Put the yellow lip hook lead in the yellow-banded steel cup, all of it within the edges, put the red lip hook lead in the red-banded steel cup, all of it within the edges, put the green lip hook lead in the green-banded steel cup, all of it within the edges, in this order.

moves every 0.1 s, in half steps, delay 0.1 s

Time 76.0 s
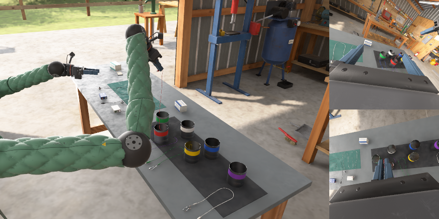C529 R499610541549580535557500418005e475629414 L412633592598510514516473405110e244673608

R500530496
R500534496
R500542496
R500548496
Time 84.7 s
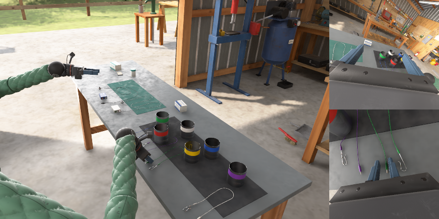C529 R488710498546582532557500418024e463670354 L413633592598511514516473405110e244674608

hold
hold
R498498498500500500476
hold
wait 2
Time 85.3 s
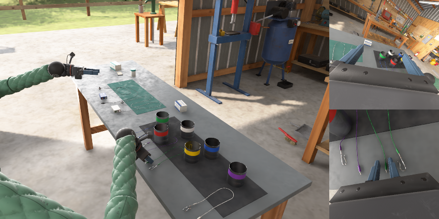C529 R488710498546583532557500418020e463670354 L413633592598511514516473405110e244674608

hold
hold
hold
hold
R498486500
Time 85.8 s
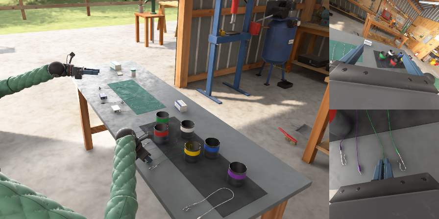C529 R488710498546583532557500418005e463670354 L413633592598511514516473405110e244674608

R498470498
R500446496500498500500
R500424494
R502402492
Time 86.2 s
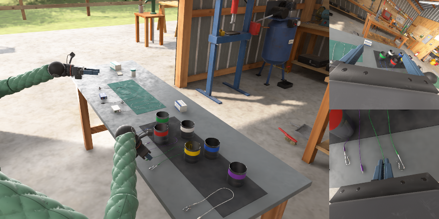C529 R488705498546583533558500418005e464668354 L413633592598511514516473405110e244674608

R501392488
R501390486
R503388484
R505388484
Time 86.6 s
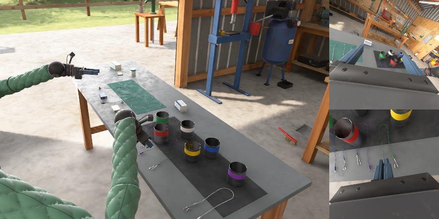C529 R489683495546582533558500419005e467660353 L413633592598511514516473405110e244674608

R503392484502500498500
R503390482
R503388482
R503386484
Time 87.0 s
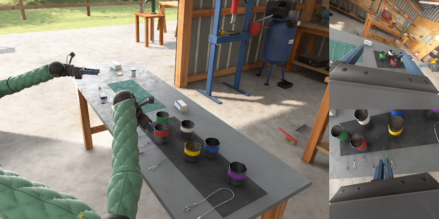C529 R490663492547582533558500419005e469651353 L413633592598511514516473405110e244674608

R503390484
R503390484
R501388484502500498500
R501388488
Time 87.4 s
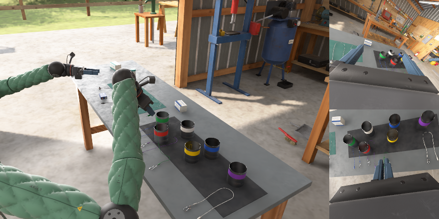C529 R491636488547582534558500419005e471642355 L413633592598511514516473405110e244674608

R500388490
R500390494500502498500
R498390498502502496500
R498392500504500494500
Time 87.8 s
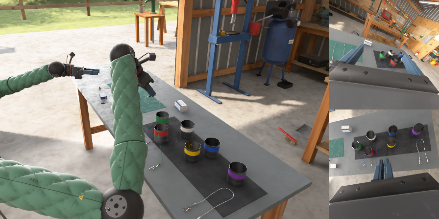C529 R491613486548581534558500418005e473633360 L413633592598511514516473405110e244674608

R498398500506500492500e508456536
R496408506506500492500e505442522 Le508504500
R499414512506500492500e503438520
R499418522506500492500
